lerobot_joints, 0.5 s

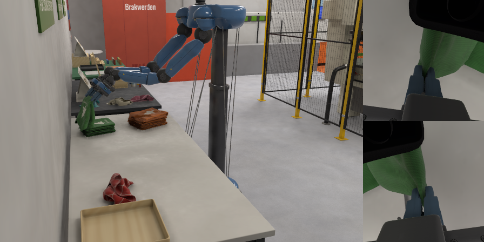R joints -11 39 56 4 -48 -95, 809 -65 241, 72 19 -67, 65 17 74, 8. L joints -20 38 59 -30 -59 -48, 775 59 239, 71 19 -68, -66 -17 -74, 6. Torso joints 789. Base. Camera 780 2284 800, -25 -92 -31, -97 26 0
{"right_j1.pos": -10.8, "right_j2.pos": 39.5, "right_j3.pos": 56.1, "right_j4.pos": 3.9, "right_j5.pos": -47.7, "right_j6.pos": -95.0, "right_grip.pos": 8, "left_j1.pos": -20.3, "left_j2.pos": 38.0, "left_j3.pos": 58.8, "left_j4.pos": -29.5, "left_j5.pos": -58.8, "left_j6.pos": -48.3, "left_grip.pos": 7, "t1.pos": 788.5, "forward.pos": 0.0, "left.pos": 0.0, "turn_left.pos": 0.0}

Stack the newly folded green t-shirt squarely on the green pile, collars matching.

{"right_j1.pos": -10.6, "right_j2.pos": 33.3, "right_j3.pos": 62.2, "right_j4.pos": 3.9, "right_j5.pos": -49.2, "right_j6.pos": -95.1, "right_grip.pos": 8, "left_j1.pos": -22.2, "left_j2.pos": 32.9, "left_j3.pos": 62.7, "left_j4.pos": -30.0, "left_j5.pos": -59.9, "left_j6.pos": -46.3, "left_grip.pos": 5, "t1.pos": 788.5, "forward.pos": 0.1, "left.pos": -0.1, "turn_left.pos": 0.0}
